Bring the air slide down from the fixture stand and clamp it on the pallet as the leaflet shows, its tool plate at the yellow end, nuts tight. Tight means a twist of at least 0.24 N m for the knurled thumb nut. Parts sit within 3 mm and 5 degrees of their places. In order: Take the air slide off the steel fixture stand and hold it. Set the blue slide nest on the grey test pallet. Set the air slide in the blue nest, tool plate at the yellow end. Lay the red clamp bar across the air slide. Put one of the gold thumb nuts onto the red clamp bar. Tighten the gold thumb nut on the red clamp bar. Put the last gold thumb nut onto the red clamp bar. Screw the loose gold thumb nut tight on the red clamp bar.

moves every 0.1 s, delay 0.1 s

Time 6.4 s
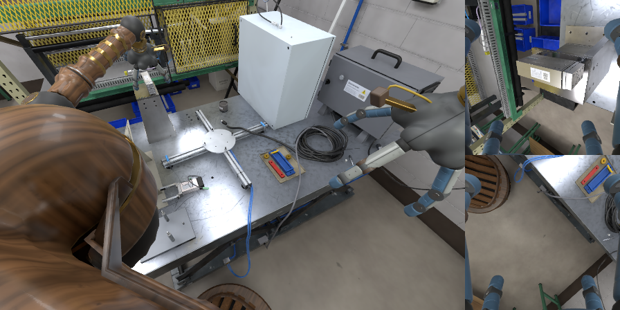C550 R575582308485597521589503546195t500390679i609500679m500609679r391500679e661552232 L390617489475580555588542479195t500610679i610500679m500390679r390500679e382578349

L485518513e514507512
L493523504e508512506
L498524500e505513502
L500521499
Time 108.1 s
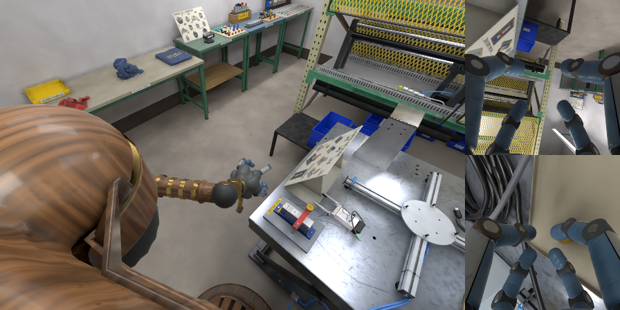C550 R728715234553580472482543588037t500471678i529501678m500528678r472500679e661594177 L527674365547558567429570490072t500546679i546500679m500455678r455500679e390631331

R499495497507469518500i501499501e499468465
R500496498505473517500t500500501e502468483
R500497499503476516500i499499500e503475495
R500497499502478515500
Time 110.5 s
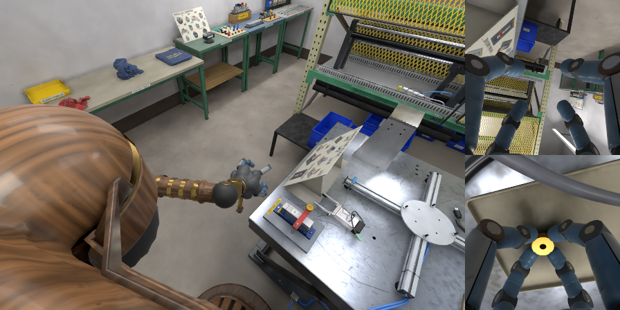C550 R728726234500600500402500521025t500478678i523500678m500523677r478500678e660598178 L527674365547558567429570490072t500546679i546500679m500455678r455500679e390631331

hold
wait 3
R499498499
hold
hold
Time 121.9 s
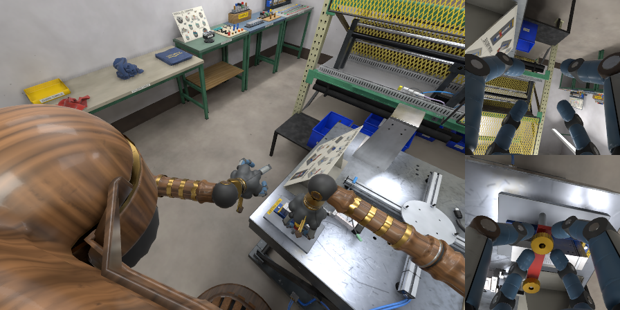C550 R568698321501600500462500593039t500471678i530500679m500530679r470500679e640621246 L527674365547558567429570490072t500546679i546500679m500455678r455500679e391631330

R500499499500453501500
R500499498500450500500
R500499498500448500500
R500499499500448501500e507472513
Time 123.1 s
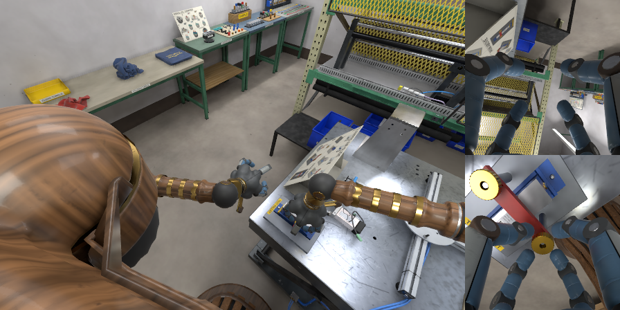C550 R568698321500600500454500411039t500471678i530500679m500530679r470500679e644590261 L527674365547558567429570490072t500546679i546500679m500455678r455500679e391631330

R500499498500450501500e498481509
R500499499500451501500t500501501i498500500m500498500r502500500
R501499499501451500500t500506501i494500500m500494500r505500500e496481510
R500500498500451500500t500507501r505500500
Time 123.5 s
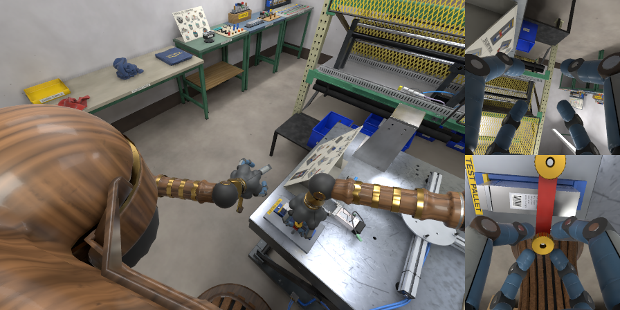C550 R568698321500600500528500404036t500472679i528500679m500528679r472500679e643582265 L527674365547558567429570490072t500546679i546500679m500455678r455500679e391631330

R500500499500466500500t500506500i494500500m500494500r506500500
R501500499500486501500i494500499m500494499r506500499
Rt500503499i497500499m500496498r503500499
Rt500508496i490500495m501489494r509500495
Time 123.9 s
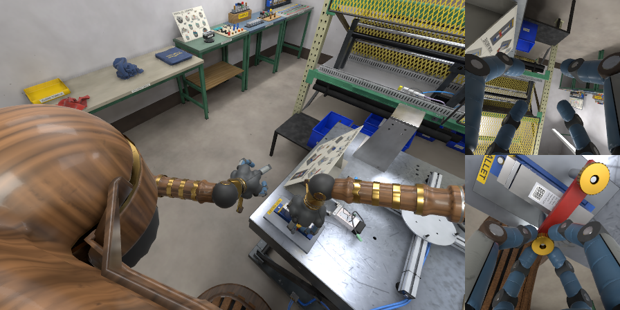C550 R568698321500600500556500417027t500477680i524500680m499524680r476500680e643579267 L527674365547558567429570490072t500546679i546500679m500455678r455500679e391631330

Rt500511494i487500493m501486492r512501493
R500499499500515500500t500510495i489500494m501487494r511501494
R500498498500536500500t500510495i488500494m501487493r511501494e502510495
R501498498500547499500t500511494i486500492m500485492r513500493
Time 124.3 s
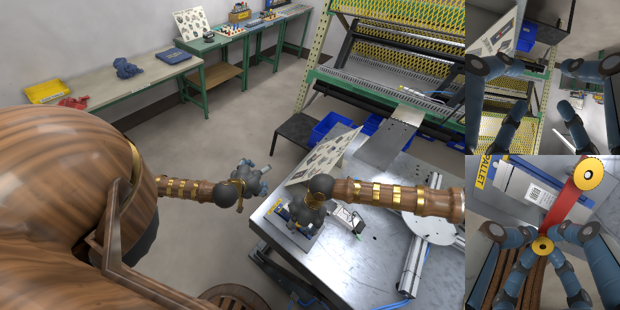C550 R568698321500600500533500406026t500478679i523500679m500523679r477500678e643581265 L527674365547558567429570490072t500546679i546500679m500455678r455500679e391631330

R500498498500550499500t500513493i484501491m500482490r515500491
R500498498500550500500t500515492i481501489m500479489r519500490
R500498498501550500500e503519490
R500498498501549500500r518500490
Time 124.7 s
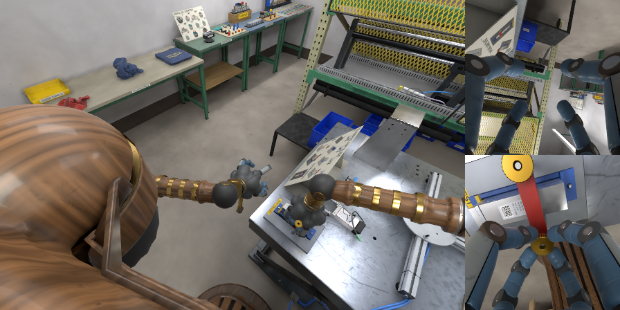C550 R568698321500600500459500409025t500478679i522500678m499523679r477500678e644590261 L527674365547558567429570490072t500546679i546500679m500455678r455500679e390631330

R500498498500549500500
R500498499500550500500
R500498499500550500500e498521491
R500498499500550500500
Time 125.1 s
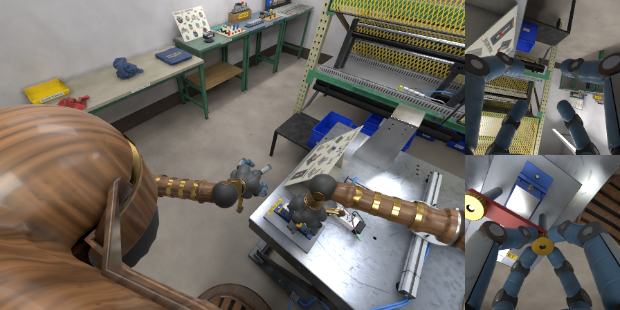C550 R568698321500600500408500462025t500478679i522500678m499523679r478499678e645600256 L527674365547558567429570490072t500546679i546500679m500455678r455500679e390631330

R500498499500549500500
R500498499500549500500e496524490
R500498499500551500500
R500498499500552499500
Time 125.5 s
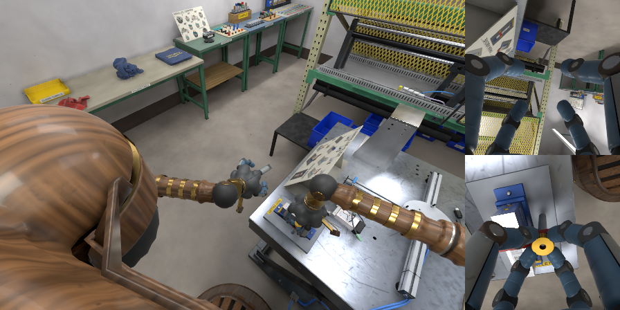C550 R568698321499600500407500536025t500479679i522500678m500523679r478500678e643611250 L527674365547558567429570490072t500546679i546500679m500455678r455500679e390631330

R500498499500552499500e491527489
R500498499500552500500
R500498499500552500500e489527488
R500498499500552500500
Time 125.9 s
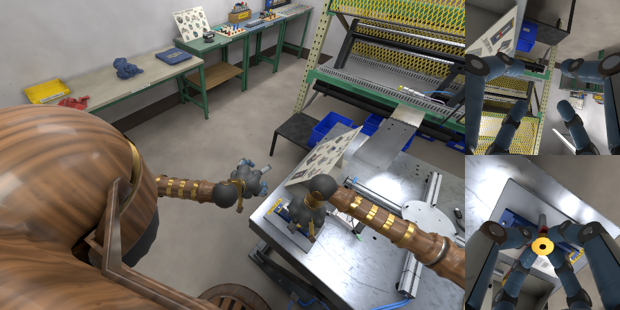C550 R568699321500600500461500592024t500478679i522500678m500523679r478499678e639624245 L527674365547558567429570490072t500546679i546500679m500455678r455500679e390631330

R500498499500552499500i482499490m501479488r518502490
R500498499500552499500e483529488
R500498499501552499500
R500498499501552500500e480529488
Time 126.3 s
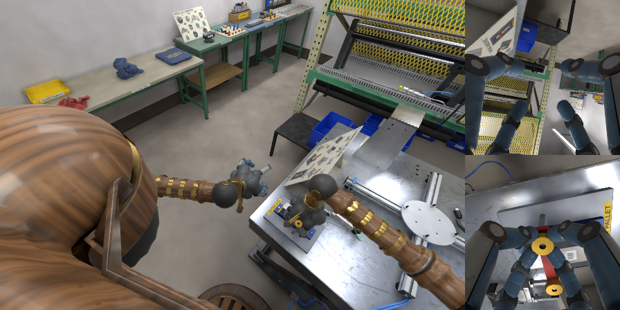C550 R568699321500600500538500592024t500478679i522500678m500522679r478500678e631638239 L527674365547558567429570490072t500546679i546500679m500455678r455500679e391631330

R500497499500552500500
R500497499500552499500e475528490
R500498499500552499500
R500498499501552499500e471526490
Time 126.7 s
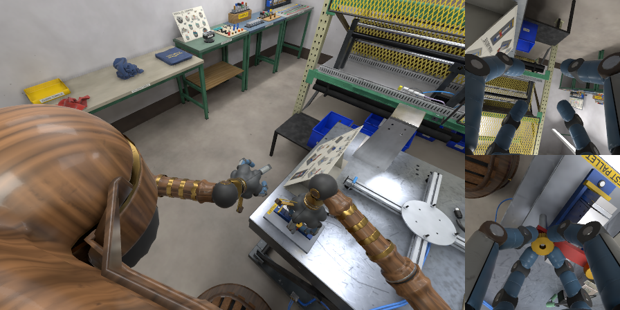C550 R568699321500600499593501537024t500478679i522500678m500522679r478500678e620651233 L527674365547558567429570490072t500546679i546500679m500455678r455500679e391631330

R500497499501552499500
R500497499500548499500t500511494i487500493m500485492r513500493e473520494
R501497499500530500500t500503498i496500498m500495498r504500498e488508499
R500497499501509499500t500499500i501500500m500501500r499500500e507495503
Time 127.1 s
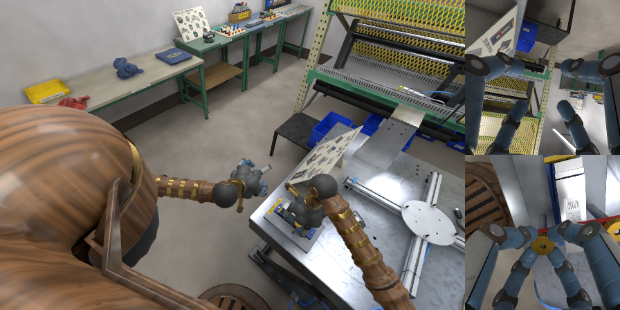C550 R568699321499600499596501473025t500478679i523500678m500523679r477500678e609659230 L527674365547558567429570490072t500546679i546500679m500455678r455500679e391631330

R500497498501488499500t500499500i501500500m500501500r499500500e521484507
R500497498500474500500t500499500i502500500m500502500r499500500
R501498498500469500500t500498499i502500499m500502499r498500499e522481508
R500499499500463501500t500494500i506500500m500505500r494500500
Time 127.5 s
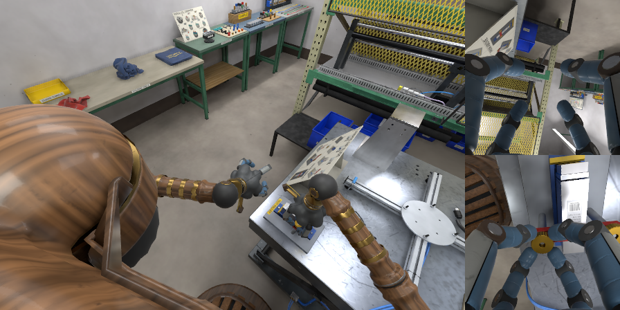C550 R568698321501600500600499503030t500475679i525500678m500525679r475500678e618652233 L527674365547558567429570490072t500546679i546500679m500455678r455500679e391631330

R500499499500455501500t500494500e526475511
R500500498500450500500t500496500i504500501r497500501
R501499498500448500500e526469513
R500499499499448501500
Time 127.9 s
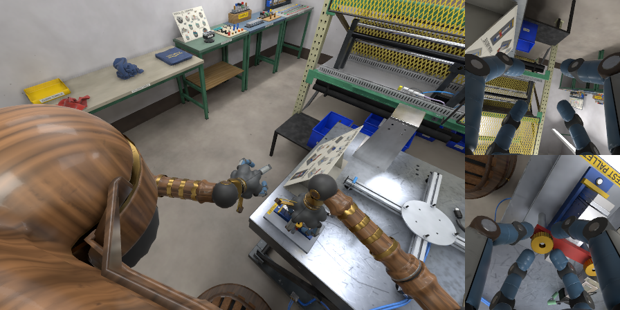C550 R568698321501600501572499569039t500470679i530500679m500529679r470500679e629640238 L527674365547558567429570490072t500546679i546500679m500455678r455500679e391631330

R500499499499448501500e521468514
R500499498499448501500
R501499498500448501500e517468514
R500499499500451501500r499500500
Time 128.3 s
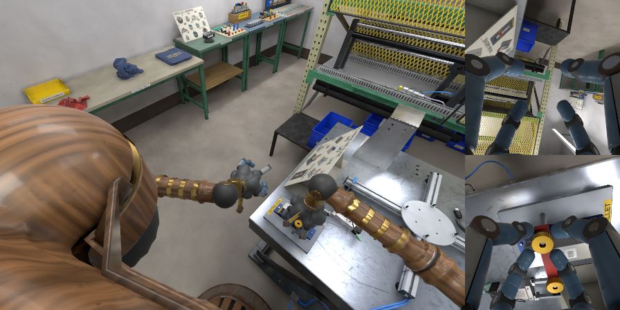C550 R568698321501600500501500600039t500470679i530500679m500529679r471500679e638626244 L527674365547558567429570490072t500546679i546500679m500455678r455500679e391631330

R500499499500455501500
R500499499500457501500e506484508
R501499498500454500500
R500499498500450500500
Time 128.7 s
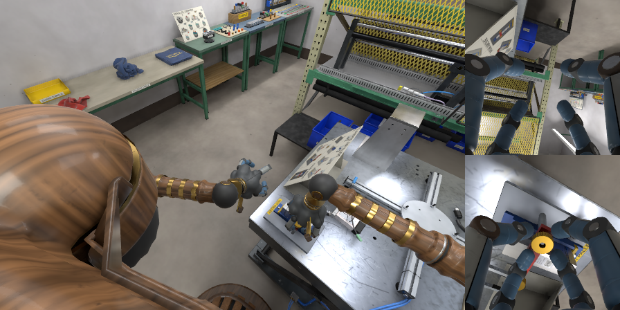C550 R568698321500600500437500578039t500470679i530500679m500529679r470500679e642617248 L527674365547558567429570490072t500546679i546500679m500455678r455500679e391631330

R500499499500449500500
R501499499500450500500e506473513
R501499499500451500500
R500498498500451501500
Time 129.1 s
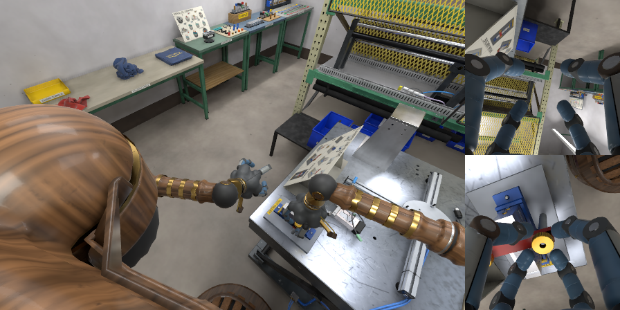C550 R568698321501600500401501512040t500470679i530500679m500529679r470500679e644605254 L527674365547558567429570490072t500546679i546500679m500455678r455500679e391631330

R500499498500451501500e502475512
R500499499500450500500
R500499499500450500500
R500499499500451500500
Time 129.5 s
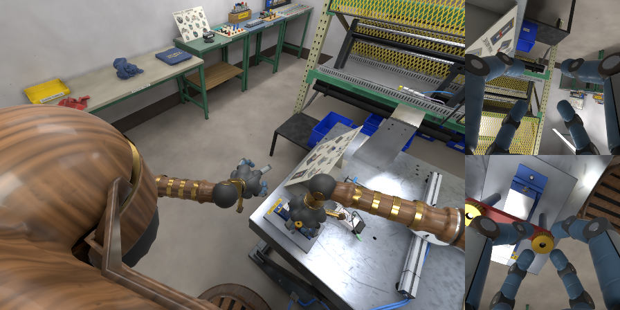C550 R568698321500600500420500440040t500470679i530500679m500529679r470500679e645595259 L527674365547558567429570490072t500546679i546500679m500455678r455500679e391631330

R500499499500451500500e499478511
R501499498500451500500
R501499498500451501500
R500499498500450501500e497479510
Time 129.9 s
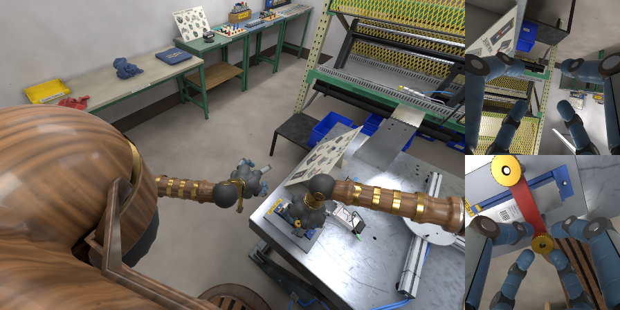C550 R568698321500600500482500402040t500470679i530500679m500529679r470500679e644586263 L527674365547558567429570490072t500546679i546500679m500455678r455500679e391631330

R500499499500450500500t500505500i495500500m500494500r505500500
R500500499500451500500t500510500r510500500
R500501499500459500500t500505500i495500500m500494500r505500500
R501499499500478500500t500505500i494500500m500494500r506500500
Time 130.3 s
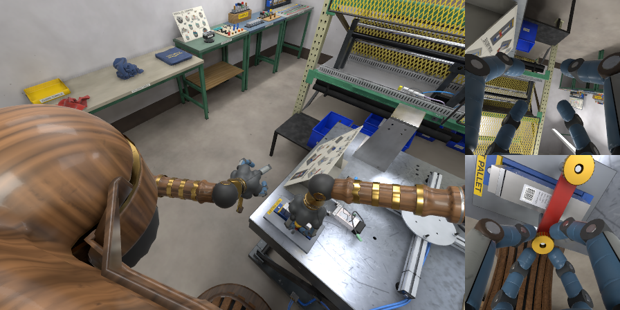C550 R568698321500600500551500414028t500477679i526500679m500525680r476500679e642578267 L527674365547558567429570490072t500546679i546500679m500455678r455500679e391631330

Rt500500499i494500500m500498500r501500500
Rt500505498i495500497m501493496r507501497
Rt500509495i489500493m501487492r514501492
R500500498500508500500t500510495i489500493m501486492r515501492
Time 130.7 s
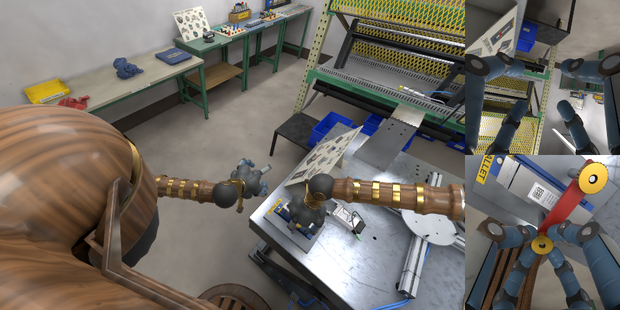C550 R568698321500600500555500417026t500477679i523500679m499523679r477499679e642578267 L527674365547558567429570490072t500546679i546500679m500455678r455500679e391631330

R500499498500527500500t500510495i488500493m501486493e502508496
R501498498501543500500t500512494i485501492m500483491r517500491
R501498499501549500500t500513493i482502490m498481490r518499490
R501498499500550500500t500514493i481502490m498480489r520499489e503519491
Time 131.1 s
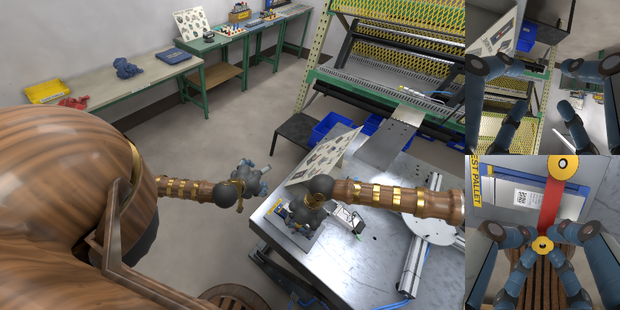C550 R568698321500600500503500400024t500478678i523499678m501522679r478500678e644584264 L527674365547558567429570490072t500546679i546500679m500455678r455500679e391631330

R501498498500550500500
R500498498500549500500i482502490e502518491
R500498498500549500500r520498489
R500498498500550500500
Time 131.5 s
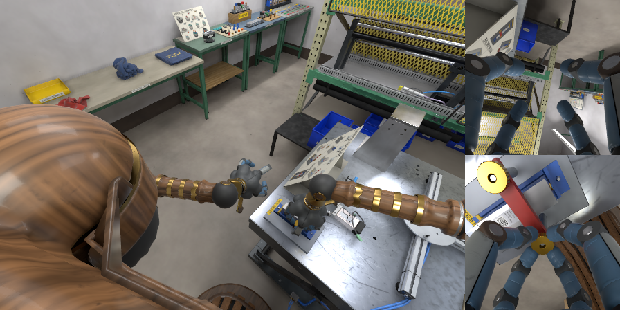C550 R568698321500600500434500425024t500478678i522499678m500522679r478500678e645593259 L527674365547558567429570490072t500546679i546500679m500455678r455500679e391631330

R500498498500550500500
R500498498500549499500e498521492
R500498498500549499500
R500498498500550500500
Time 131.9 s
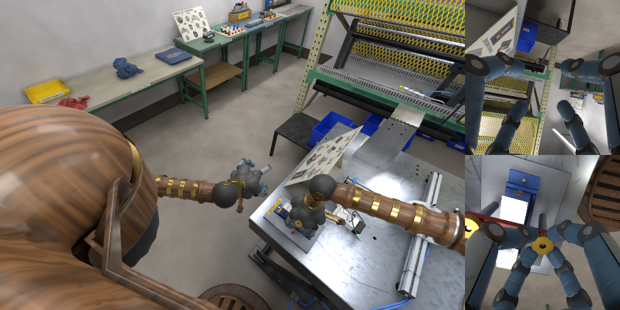C550 R568698321500600500400500491024t500478678i522500678m500522679r478500679e644603254 L527674365547558567429570490072t500546679i546500679m500455678r455500679e390631330

R500498498500550500500e496524489
R500498498500549500500
R500498499500550500500
R500498499500551500500e492526489
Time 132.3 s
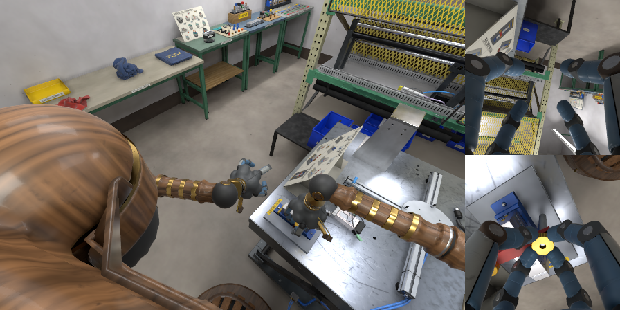C550 R568698321500600500422500562024t500478678i522500678m500522679r478500678e642615249 L527674365547558567429570490072t500546679i546500679m500455678r455500679e390631330

R500498498500552500500
R500498499500552500500
R500498499500552500500e487528488
R500498499500552499500
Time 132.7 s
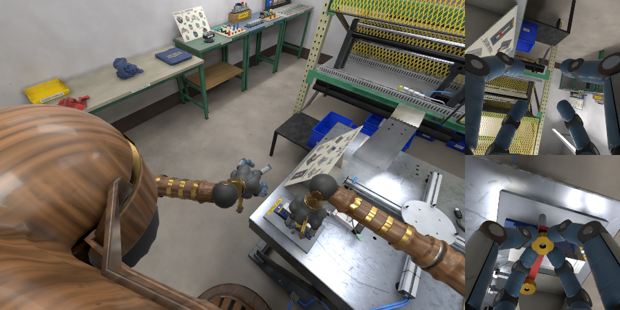C550 R568699321499600499489500599024t500478678i522499678m500522679r478500678e637627243 L527674365547558567429570490072t500546679i546500679m500455678r455500679e390631330

R500498499500552499500
R500498499501552500500e481530487
R500498499501552500500
R500498499500552499500e477528489
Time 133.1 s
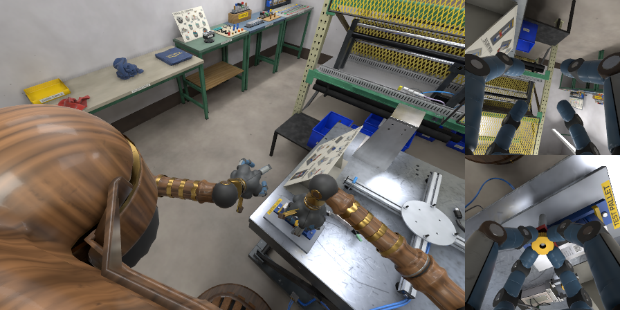C550 R568699321499600500564501577024t500478679i522499678m500522679r478500678e629641237 L527674365547558567429570490072t500546679i546500679m500455678r455500679e391631330

R500498499500552499500
R500498499500552499500e473527490
R500498499501552499500
R500498499501552499500i483502491m498481490r519498490e470525491
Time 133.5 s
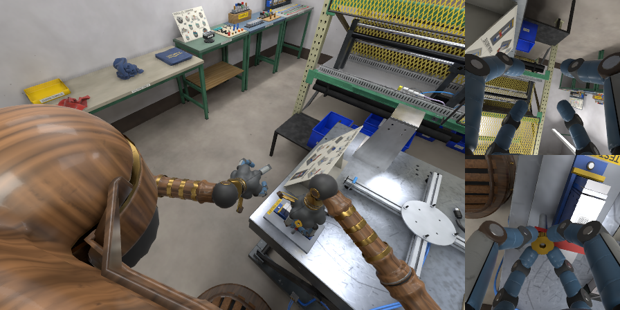C550 R568699321500600500600500509024t500478679i522499678m500522679r478500679e616654232 L527674365547558567429570490072t500546679i546500679m500455678r455500679e391631330

R500498498500540500500t500507496i492501496m499491495r509499495e480515495
R500498498500520499500t500499500i500499500m501500500r501500500e496503501
R500497499501498499500i501500500m500501500r499500500e515488506
R500497499501480500500t500498500i501500500m500501500r498500500e524481508
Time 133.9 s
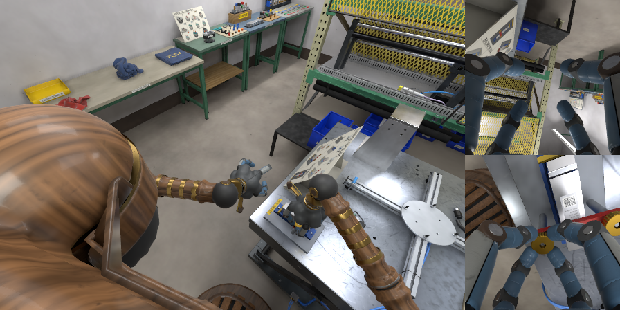C550 R568698321500600500597500475028t500477679i524499679m500524679r477500679e614656231 L527674365547558567429570490072t500546679i546500679m500455678r455500679e391631330

R501498498500470500500i502500499m500501499r498500499
R500499498500466500500t500497499i503500499m500503499r498500499e521481509
R500499499500459501500t500495500i506500500m500505500r495500500
R500499499500452501500t500495500i505501501r495500500e526472512
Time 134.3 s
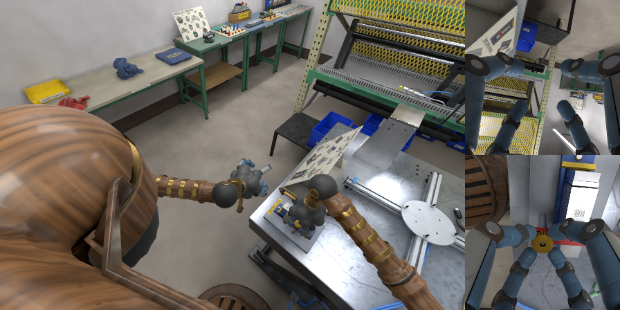C550 R568698321500600500596500527034t500473678i527499678m500526678r474499679e624647235 L527674365547558567429570490072t500546679i546500679m500455678r455500679e391631330

R500499498500449500500i503501501
R501499498500448500500e524468514
R500499499499448501500m500501500
R500499499499448501500
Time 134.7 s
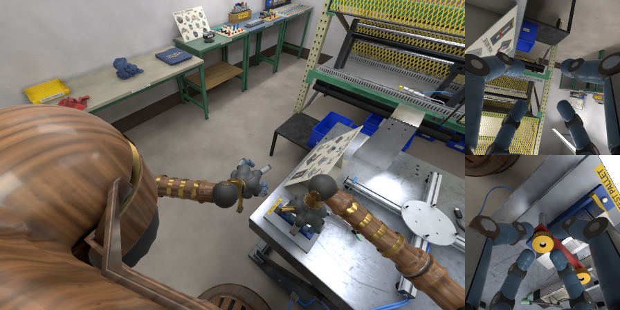C550 R568698321501600500549499587040t500470679i530500679m500529679r470499679e634633241 L527674365547558567429570490072t500546679i546500679m500455678r455500679e391631330

R500500499500448501500e517468514
R501499499500449501500
R501498498500453501500
R500499498500456500500e506484507
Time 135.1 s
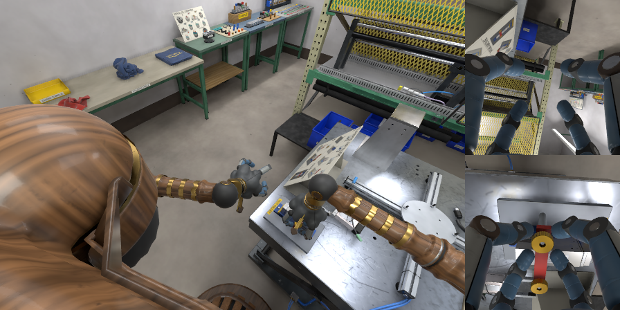C550 R568698321500600500475500597040t500470679i530500679m500530679r470499679e640621246 L527674365547558567429570490072t500546679i546500679m500455678r455500679e391631330

R500499499500455500500
R500499499500452500500
R501499498500450500500
R500499498499450500500e506472514
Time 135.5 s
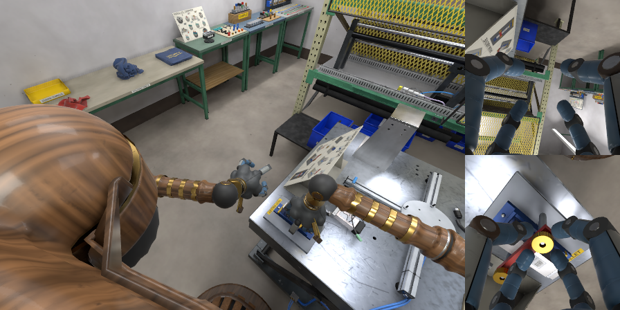C550 R568698321500600500417500556040t500470679i530500679m500530679r470499679e643612250 L527674365547558567429570490072t500546679i546500679m500455678r455500679e391631330

R500499499499450500500
R500499499500451501500
R500499499500451501500e503476511
R500499498500450500500
